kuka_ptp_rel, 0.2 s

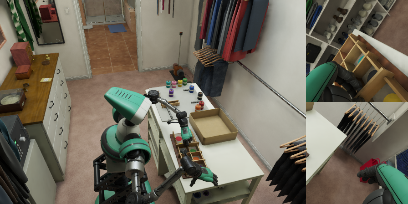R joints -61 77 117 108 97 -95 6, 377 -491 284, 0 0 -100, 100 0 0, 96, tips 15 -12 123, 21 106 124, 4 106 125, -13 107 122, -28 104 102. L joints 99 35 -85 105 99 -55 -40, 480 -46 71, 24 -7 -97, 21 98 -2, 0, tips 14 -38 125, 23 -55 125, 5 -53 126, -10 -43 56, -22 -42 51. Torso joints 167. Base. Camera -29 -1063 1293, 19 78 -60, 97 -24 0

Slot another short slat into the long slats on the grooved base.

R: PTP_REL {A1 -0.04, A2 0.07, A3 -0.04, A4 -0.10, A5 -0.04, A6 0.04, A7 -0.03}
L: PTP_REL {A1 -0.25, A2 0.07, A3 -0.09, A4 0.06, A5 -0.19, A6 0.15, A7 -0.06}
L: GRIP(0.2)
